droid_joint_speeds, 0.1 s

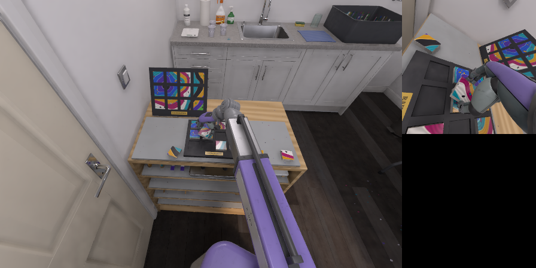R joints -33 90 153 31 -68 -60, 578 457 68, 1 0 -100, 6 100 0, 50, tips 15 14 122, 24 79 123, 7 79 123, -8 28 65, -17 31 56. Torso joints 625. Base. Camera 26 207 751, 58 29 -76, 45 -90 0

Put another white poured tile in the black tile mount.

[0.32, -0.01, 0.109, 0.19, -0.79, -1.13, 0.62, 0.000, 0.000, 0.000, 0.000, 0.000, 0.000, 0.000, 0.000, 0.000, 0.000, 0.000, 0.000, 0.000, 0.000, 0.000, 0.000, 0.000, 0.000, 0.00]
